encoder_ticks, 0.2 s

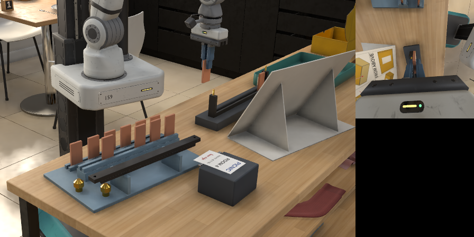R joints -23 10 118 -1 52 -81, 450 159 214, 0 -1 -100, -97 -24 1, 6. Torso joints 481. Base. Camera 1706 -864 732, -74 54 -40, 58 82 4
1791,2166,3391,2039,2640,1131,6,481,0,0,2048

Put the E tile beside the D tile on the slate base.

1707,2183,3368,2047,2641,1204,0,481,0,0,2048
